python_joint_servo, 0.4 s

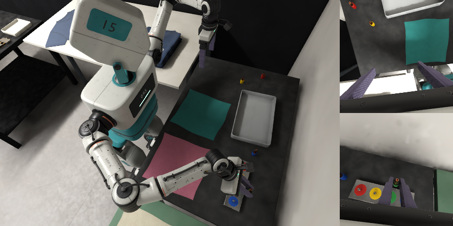R joints 99 32 -97 82 72 -65 50, 681 -162 76, 58 5 -81, 9 -100 0, 19. L joints 3 124 25 112 133 -99 32, 314 349 227, 0 0 -100, 0 -100 0, 128. Torso joints 239. Base. Camera 546 -437 945, -30 47 -83, 90 43 -8
right.servo_j([1.736, 0.561, -1.688, 1.426, 1.250, -1.128, 0.870])
right.gripper.move(0.019)
left.servo_j([0.059, 2.164, 0.429, 1.954, 2.313, -1.732, 0.564])
left.gripper.move(0.128)
torso.move(0.239)
base.move(0.000, 0.000, 0.000)

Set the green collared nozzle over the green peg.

right.servo_j([1.732, 0.629, -1.689, 1.616, 1.198, -1.170, 0.991])
right.gripper.move(0.013)
left.servo_j([0.060, 2.164, 0.430, 1.955, 2.313, -1.732, 0.565])
